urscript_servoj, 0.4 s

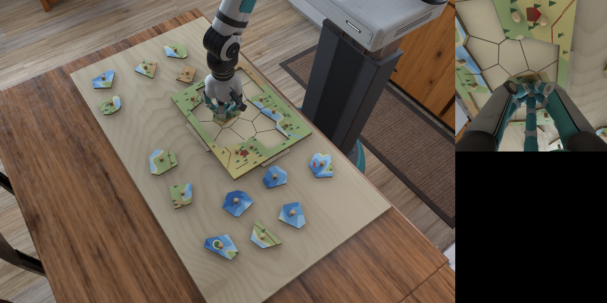R joints -7 37 111 -1 32 67, 546 61 86, 0 -1 -100, 52 -85 1, 8, tips 0 -11 146, 10 -4 147, 7 10 146, -7 10 146, -11 -4 146. Torso joints 844. Base. Camera 893 624 907, -28 -45 -85, -83 55 -1
servoj([-0.1281, 0.6398, 1.9452, -0.0155, 0.5590, 1.1642])
rq_move(243)
set_thumb([0.000, -0.011, 0.146])
set_index([0.010, -0.004, 0.147])
set_middle([0.007, 0.010, 0.146])
set_ring([-0.007, 0.010, 0.146])
set_little([-0.011, -0.004, 0.146])
set_torso([0.844])
set_base([0.000, 0.000, 0.0000])

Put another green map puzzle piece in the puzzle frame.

servoj([-0.2127, 0.7438, 1.8297, -0.0007, 0.5690, 1.6079])
rq_move(255)
set_thumb([0.000, -0.005, 0.143])
set_index([0.001, -0.001, 0.142])
set_middle([0.001, 0.002, 0.141])
set_ring([-0.002, 0.003, 0.142])
set_little([-0.002, -0.001, 0.141])
set_base([0.000, 0.000, -0.0001])
